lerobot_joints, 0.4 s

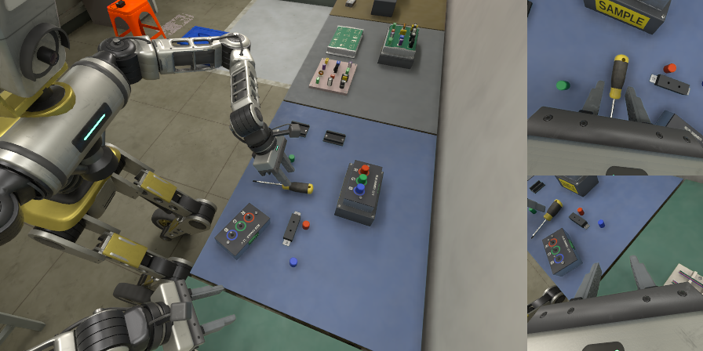R joints 55 85 -65 129 -102 36 5, 431 -237 797, 57 48 -67, 64 -77 0, 49. L joints 77 39 -84 111 -128 82 72, 496 121 754, 48 -1 -88, -3 -100 0, 37. Torso joints 234. Base. Camera 561 -324 1382, -17 56 -81, 97 23 -4
{"right_j1.pos": 54.7, "right_j2.pos": 85.2, "right_j3.pos": -64.7, "right_j4.pos": 128.6, "right_j5.pos": -102.5, "right_j6.pos": 35.8, "right_j7.pos": 5.2, "right_grip.pos": 45, "left_j1.pos": 76.9, "left_j2.pos": 38.7, "left_j3.pos": -84.3, "left_j4.pos": 111.4, "left_j5.pos": -127.6, "left_j6.pos": 82.0, "left_j7.pos": 71.8, "left_grip.pos": 34, "t1.pos": 233.6, "forward.pos": 0.0, "left.pos": 0.0, "turn_left.pos": 0.0}

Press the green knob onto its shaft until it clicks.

{"right_j1.pos": 54.7, "right_j2.pos": 85.3, "right_j3.pos": -64.8, "right_j4.pos": 128.5, "right_j5.pos": -102.4, "right_j6.pos": 35.8, "right_j7.pos": 5.1, "right_grip.pos": 45, "left_j1.pos": 74.2, "left_j2.pos": 60.1, "left_j3.pos": -83.1, "left_j4.pos": 124.0, "left_j5.pos": -130.7, "left_j6.pos": 61.5, "left_j7.pos": 52.4, "left_grip.pos": 28, "t1.pos": 233.6, "forward.pos": -0.1, "left.pos": 0.0, "turn_left.pos": 0.0}
